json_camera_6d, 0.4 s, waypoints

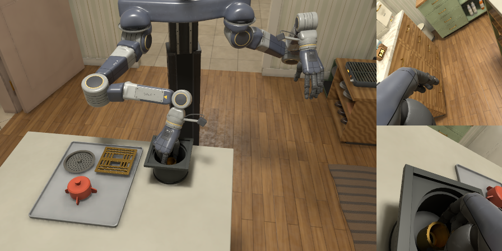R -65 134 1169, 4 77 64, -57 54 -62, 23, tips 14 21 124, 14 72 126, 6 45 63, -10 43 56, -22 42 51. L 431 -145 1217, 1 76 65, -13 -64 76, 96, tips 15 12 123, 21 -106 124, 4 -106 125, -13 -107 122, -28 -104 102. Base. Camera 904, -1 -76 -65
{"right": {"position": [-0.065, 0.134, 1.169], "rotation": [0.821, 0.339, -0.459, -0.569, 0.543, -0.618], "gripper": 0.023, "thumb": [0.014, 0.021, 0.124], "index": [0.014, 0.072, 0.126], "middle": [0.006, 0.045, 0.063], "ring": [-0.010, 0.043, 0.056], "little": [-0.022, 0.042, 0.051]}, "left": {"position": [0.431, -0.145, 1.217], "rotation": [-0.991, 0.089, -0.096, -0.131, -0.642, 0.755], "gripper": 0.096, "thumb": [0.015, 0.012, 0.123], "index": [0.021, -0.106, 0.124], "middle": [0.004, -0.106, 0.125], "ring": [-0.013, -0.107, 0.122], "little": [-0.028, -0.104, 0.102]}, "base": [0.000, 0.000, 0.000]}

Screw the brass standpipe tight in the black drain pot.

{"right": {"position": [-0.065, 0.134, 1.171], "rotation": [0.122, 0.633, -0.764, -0.992, 0.085, -0.088], "gripper": 0.008, "thumb": [0.017, 0.038, 0.120], "index": [0.017, 0.052, 0.120], "middle": [0.006, 0.045, 0.063], "ring": [-0.010, 0.043, 0.056], "little": [-0.021, 0.041, 0.051]}, "left": {"position": [0.432, -0.146, 1.217], "rotation": [-0.991, 0.089, -0.096, -0.131, -0.641, 0.756], "gripper": 0.096, "thumb": [0.015, 0.012, 0.123], "index": [0.021, -0.106, 0.124], "middle": [0.004, -0.106, 0.125], "ring": [-0.013, -0.107, 0.122], "little": [-0.028, -0.104, 0.102]}, "base": [0.000, 0.000, 0.000]}
